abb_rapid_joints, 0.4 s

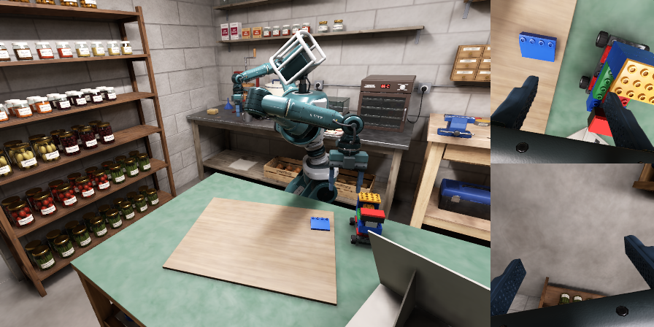R joints -21 131 27 110 -54 79 -146, 396 -308 219, 0 0 -100, 0 100 0, 110. L joints 130 43 58 124 75 77 88, -76 540 163, 2 15 -99, -99 13 -1, 73. Torso joints 361. Base. Camera 136 1304 597, 13 -90 -41, -99 -13 -5
T_ROB_R: MoveAbsJ [-20.6,130.6,27.2,110.2,-54.1,78.5,-146.5], vmax, fine, tool0;
T_ROB_R: g_MoveTo 110.0;
T_ROB_L: MoveAbsJ [129.5,43.4,58.2,124.3,74.6,77.1,87.8], vmax, fine, tool0;
T_ROB_L: g_MoveTo 72.7;
Set_torso [360.9];
Set_base [0.0,0.0,0.0];

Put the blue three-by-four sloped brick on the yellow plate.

T_ROB_R: MoveAbsJ [-20.6,130.6,27.2,110.3,-54.1,78.5,-146.4], vmax, fine, tool0;
T_ROB_L: MoveAbsJ [125.1,36.4,76.8,133.3,91.2,65.4,88.1], vmax, fine, tool0;
